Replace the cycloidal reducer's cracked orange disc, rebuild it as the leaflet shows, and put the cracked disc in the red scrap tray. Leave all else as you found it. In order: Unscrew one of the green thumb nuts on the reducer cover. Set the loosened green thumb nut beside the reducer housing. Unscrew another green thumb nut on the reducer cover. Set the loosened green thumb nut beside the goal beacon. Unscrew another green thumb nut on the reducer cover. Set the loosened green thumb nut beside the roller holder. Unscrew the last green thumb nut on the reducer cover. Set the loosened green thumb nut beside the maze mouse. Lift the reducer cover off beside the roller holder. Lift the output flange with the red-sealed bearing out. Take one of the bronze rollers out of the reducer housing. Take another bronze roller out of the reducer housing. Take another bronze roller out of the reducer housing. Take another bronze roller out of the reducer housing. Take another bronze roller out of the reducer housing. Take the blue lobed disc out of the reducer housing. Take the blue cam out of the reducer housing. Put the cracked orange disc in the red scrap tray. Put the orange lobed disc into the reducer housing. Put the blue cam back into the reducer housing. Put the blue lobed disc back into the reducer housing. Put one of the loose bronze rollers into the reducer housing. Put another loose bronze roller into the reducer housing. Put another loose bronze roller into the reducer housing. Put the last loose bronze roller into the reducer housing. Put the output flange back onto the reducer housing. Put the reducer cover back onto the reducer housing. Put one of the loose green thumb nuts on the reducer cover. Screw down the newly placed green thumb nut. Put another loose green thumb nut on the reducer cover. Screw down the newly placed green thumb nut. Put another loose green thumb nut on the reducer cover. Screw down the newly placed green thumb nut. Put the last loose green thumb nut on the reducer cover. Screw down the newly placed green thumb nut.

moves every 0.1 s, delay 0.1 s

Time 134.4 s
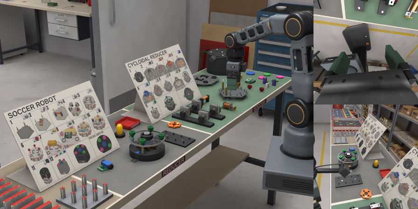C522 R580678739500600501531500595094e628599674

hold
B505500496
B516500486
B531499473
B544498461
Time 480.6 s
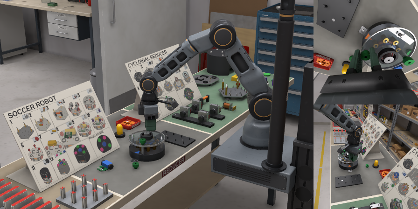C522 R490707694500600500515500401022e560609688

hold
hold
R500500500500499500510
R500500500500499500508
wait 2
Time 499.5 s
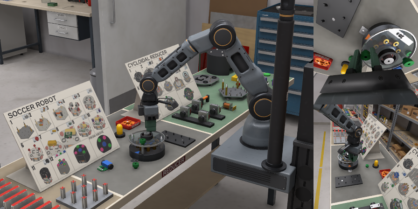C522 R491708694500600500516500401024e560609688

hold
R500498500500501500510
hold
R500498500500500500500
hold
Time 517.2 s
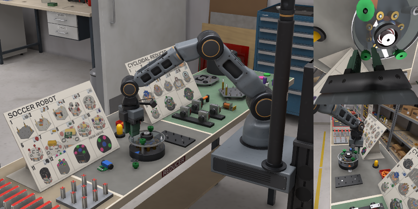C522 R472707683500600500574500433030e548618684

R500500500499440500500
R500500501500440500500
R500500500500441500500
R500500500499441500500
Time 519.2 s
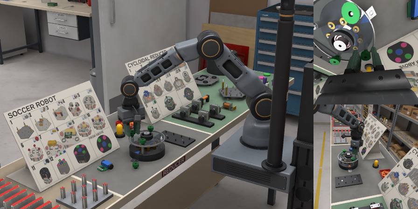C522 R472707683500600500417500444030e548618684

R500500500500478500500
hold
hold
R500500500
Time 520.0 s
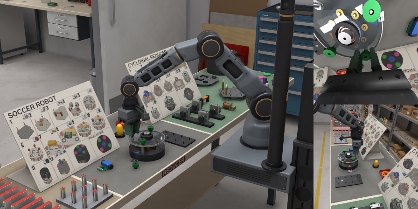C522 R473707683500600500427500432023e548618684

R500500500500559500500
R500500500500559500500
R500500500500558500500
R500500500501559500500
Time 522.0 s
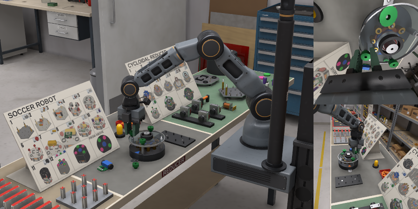C522 R472707683500600500585500447023e548618684

R500500500500559500500
R500500500500545500510
R500500500500522500507
R500500500500506500500
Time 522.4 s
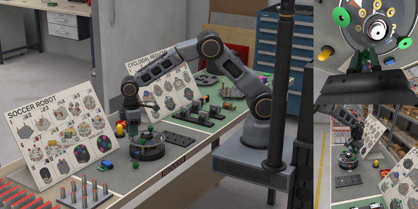C522 R472707683500600500527500404022e548618684

hold
hold
hold
R500500500500486500500
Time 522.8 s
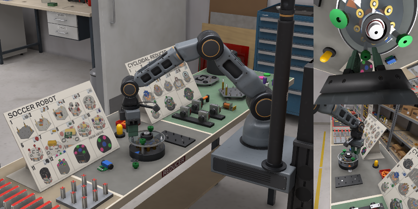C522 R472707683500600500525500403030e548618684

R500500500500463500500
R500500500500446500500
R500500500500442500500
R500500500499441500500
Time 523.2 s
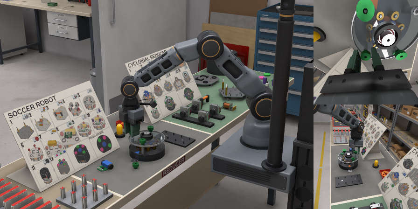C522 R472707683500600500574500433029e548618684

R500500500499440500500
R500500500500440500500
R500500500500442500500
R500500500499441500500
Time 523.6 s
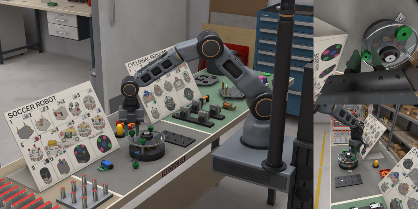C522 R472708683500600500599500517029e548618684

R500500501499441500500
R501500501500441500500
R501500500500441500500
R500500499500441500500
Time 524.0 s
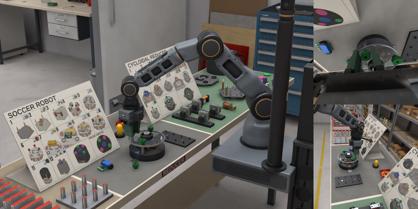C522 R473708683500600500549500587029e548618684

R500500500500441500500
R500500500500441500500
R500499500499442500500
R500500500499441500500
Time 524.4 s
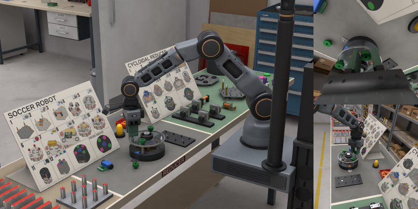C522 R473708683500600500463500593029e548618684

R500500501500441500500
R500500500500441500500
R500500500500442500500
R500500500500440500500
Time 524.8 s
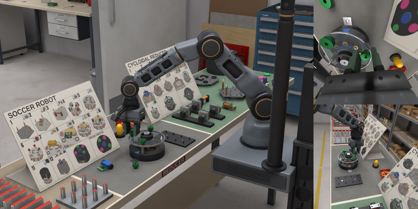C522 R472707683500600500404500529029e548618684

R500500500500441500500
R500500500499441500500
R500500500499441500500
R500500500500454500489
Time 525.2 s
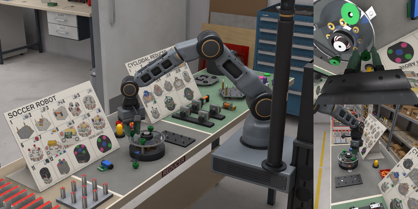C522 R472708683500600500418500443029e548618684

R500499500500479500500
hold
hold
hold
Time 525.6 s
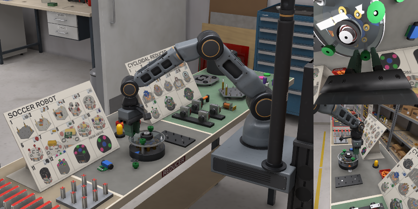C522 R473707683500600500438500421024e548618684

hold
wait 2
R500500500500524500500
R500500500501549500500
R500500500501559500500
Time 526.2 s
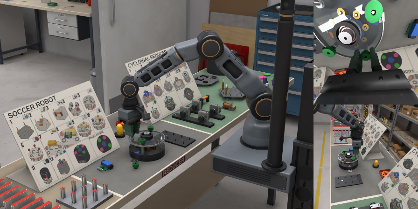C522 R473707683500600500428500431023e548618684

R500500500501560500500
R500500500500559500500
R500500500500558500500
R500500500500559500500
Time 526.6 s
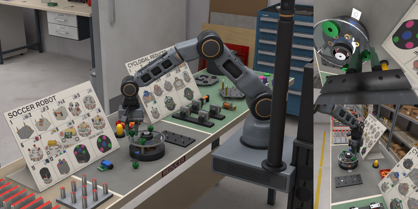C522 R472707683500600500401500513023e548618684

R500500500501559500500
R500500500501559500500
R500500500500558500500
R500500500500559500500
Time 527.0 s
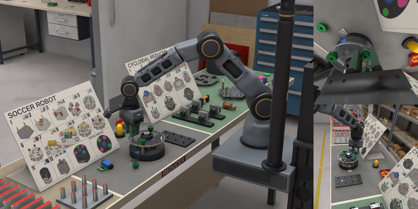C522 R472707683500600500448500586023e548618684

R500500500500559500500
R500500500501558500500
R500500500501559500500
R500500500500559500500
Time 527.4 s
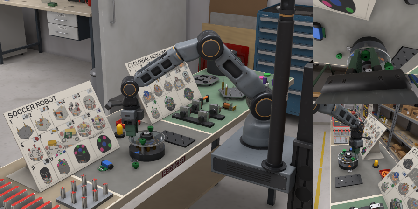C522 R472707683500600500534500594023e548618684

R500500500500559500500
R500500499500559500500
R500500499501559500500
R500500499501559500500
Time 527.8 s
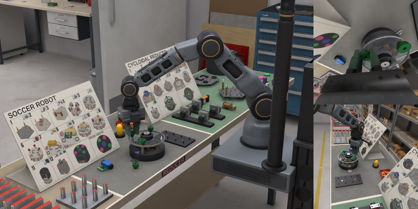C522 R472708683500600500595500532023e548618684

R500500499500560500500
R500500500500559500500
R500500500500559500500
R500500500500559500500
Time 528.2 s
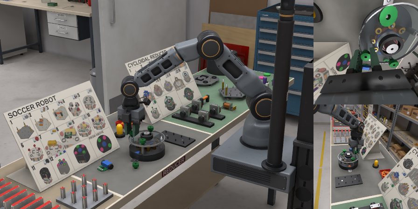C522 R472708683500600500585500447023e548618684

R500500500501555500510
R500500500501535500507
R500500500500513500500
hold
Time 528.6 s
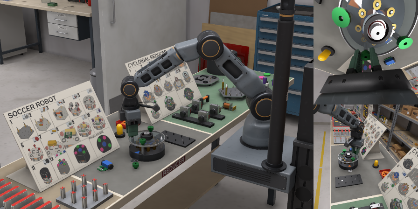C522 R472708683500600500527500404023e548618684

hold
hold
R500500500500495500500
R500500500500475500500
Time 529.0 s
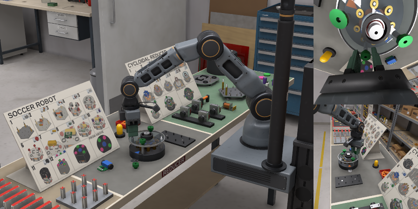C522 R472708683500600500525500403030e548618684

R500500500500453500500
R500500500499443500500
R500500500499441500500
R500500500500441500500
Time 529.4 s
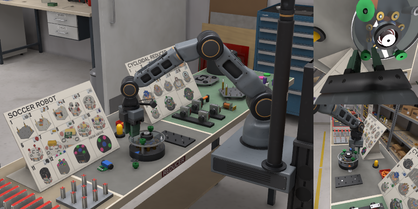C522 R472708683500600500574500433030e548618684

R500500500500441500500
R500500500499440500500
R500500501499441500500
R500500500500441500500
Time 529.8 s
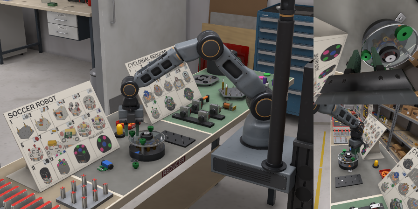C522 R472708683500600500599500516030e548618684

R500500500500441500500
R500500500499441500500
R501500500499441500500
R501500500500442500500
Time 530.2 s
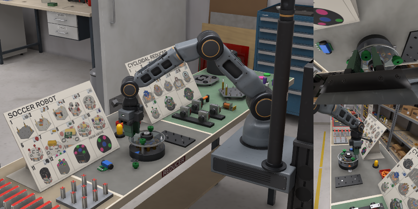C522 R472708683500600500549500587030e548618684

R500499500500441500500
R500500500500441500500
R500500500500441500500
R500500500500441500500
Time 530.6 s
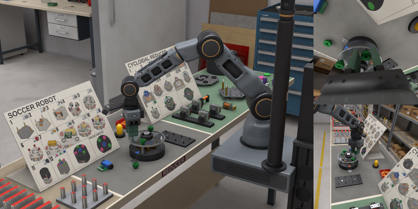C522 R473708683500600500463500593030e548618684

R500500500499441500500
R500500500499441500500
R500500501500441500500
R500500501500440500500
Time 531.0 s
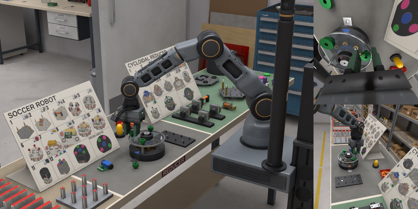C522 R472708683500600499405500530030e548618684

R500500500500440500500
R500500500500442500500
R500499500500445500488
R500499500499465500500
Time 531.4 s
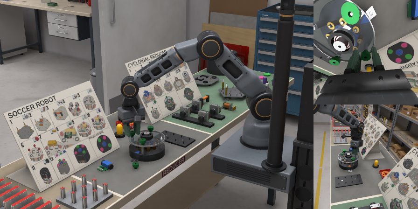C522 R472708683500600500417500444030e548618684

R500500500
R500500500500499500500
hold
hold
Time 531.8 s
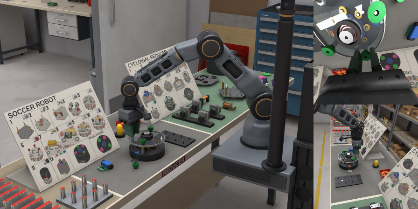C522 R473708683500600500438500421023e548618684

R500500500500504500500
R500500500500525500500
R500500500500547500500
R500500500501557500500
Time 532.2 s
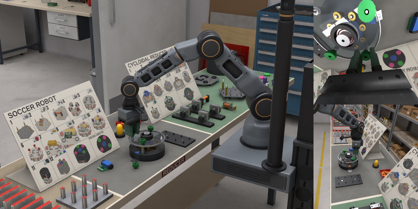C522 R473708683500600500420500440023e548618684

R500500500501558500500
R500500500500559500500
R500500500500559500500
R500500500500560500500
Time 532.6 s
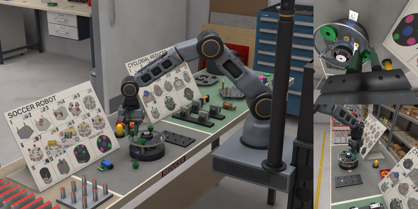C522 R472708683500600500403500524023e548618684

R500500500500559500500
R500500500501558500500
R500500500501559500500
R500500500500559500500
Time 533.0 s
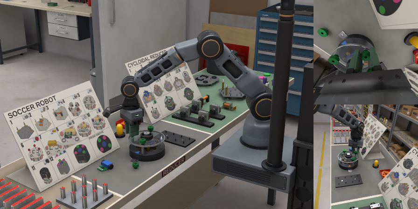C522 R472708683500600500458500591023e548618684

R500500500500559500500
R500500500500559500500
R500500500500559500500
R500500500500560500500
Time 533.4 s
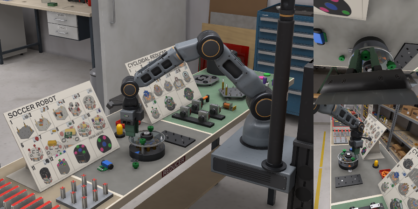C522 R472708683500600500544500590023e548618684

R500500500500559500500
R500500499501560500500
R500500499501559500500
R500500500500560500500
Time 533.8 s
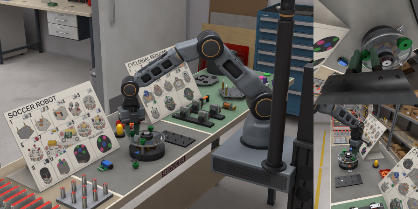C522 R473708683500600500598500522024e548618684

R500500500500560500500
R500501501500560500500
R500501500500560500500
R500500500500560500500
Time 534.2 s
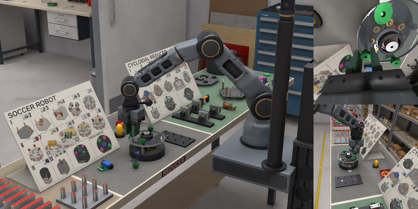C522 R472708683500600500579500438024e548618684

R500500500501556500500
R501499500501534500500
R501498500500513500500
hold
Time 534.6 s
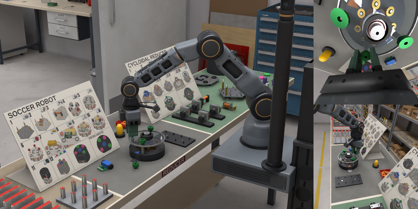C522 R472708683500600500526500403024e548618684

hold
R500498500500500500510
R500498500500500500509
hold
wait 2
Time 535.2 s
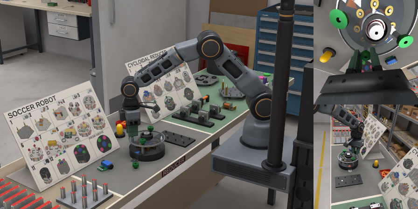C522 R472708683500600500525500403029e548618684

hold
R500499500
R500491500
R500481499500497500500
R501474495500485500500
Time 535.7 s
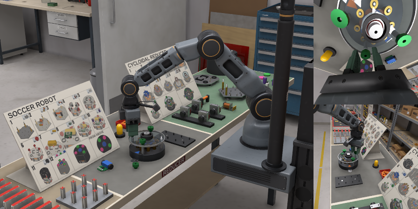C522 R472706683500600500525500403033e548617684

R502473491500470500500
R502481486500457500500
R502491483499449499500
R502498483499446499500
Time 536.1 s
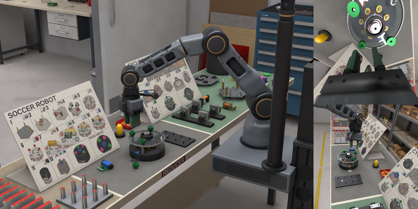C522 R473695679499600500562501422033e552614683

R503500483500445500500
R503500483500445500500
R502500482499445500500
R502500483499445500500
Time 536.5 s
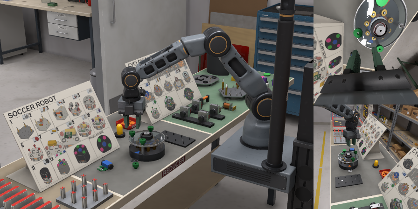C522 R474695671500600500600500493033e553614680

R503500483500444500500
R503502482500444500500
R502505482499445500500
R502508483499446500500
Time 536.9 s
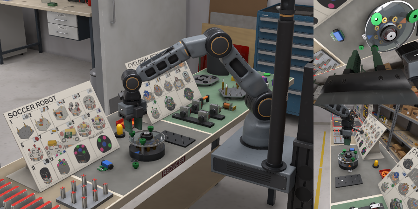C522 R475695664500600500572500570033e553614677

R503512483500445500500
R503517482500444500500
R502523483500445500500
R502533484500448500500
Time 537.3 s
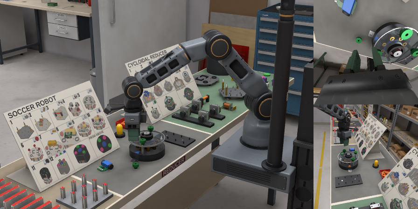C522 R476700656500600500497500600033e552615673

R502541485500453500500
R501538490499469500500
R501529496499486500500
R501515499500496500500
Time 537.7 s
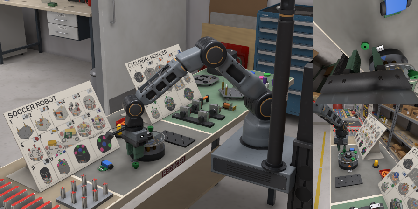C522 R477716650500600500436500577033e546621669

hold
R500500500500500500500
hold
hold
hold
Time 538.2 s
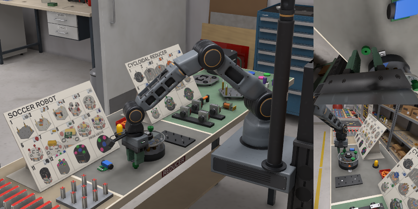C522 R477720649500600500433500574033e545623669

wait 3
R500509500
R499517500
R499513500
R500503500500500500485
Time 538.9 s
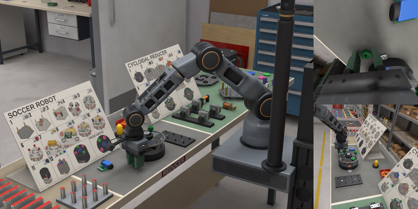C522 R477725649500600500433500574033e543625668

hold
hold
hold
hold
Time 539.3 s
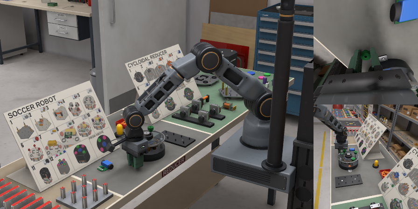C522 R477725649500600500433500574024e543625668

hold
R500498500
R500487501500499500500
R502474502500496500500
R506458507500484500500
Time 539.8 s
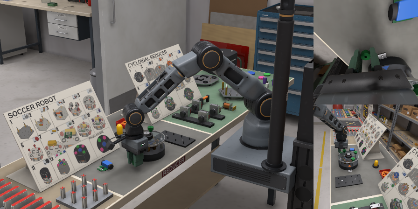C522 R477721650500600500432500573024e544624669

R511448512500470500500
R517451518500456500500
R521463522500447500500
R522477524500442499500
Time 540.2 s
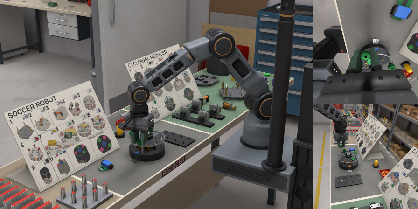C522 R483701656499600500405499530024e555613673

R522488524500442499500
R522496524500442499500
R522501524500441500500
R522506524500441500500
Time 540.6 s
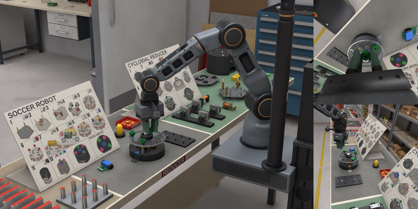C522 R492696666500600500416500446024e565606678

R521509523500444500500
R517514518500454500500
R512517512500468500500
R506512507500483499500
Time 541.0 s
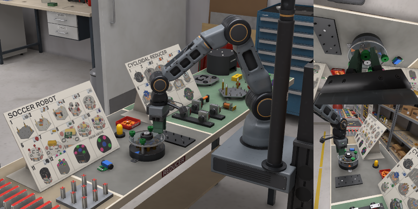C522 R501701675499600500476500403024e571604682

R502504502500494500500
R501500500500499500500
hold
hold
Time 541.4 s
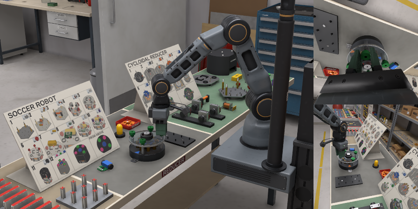C522 R502703676500600500485500401024e570604682

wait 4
R500501500
hold
R500503500
R500505500
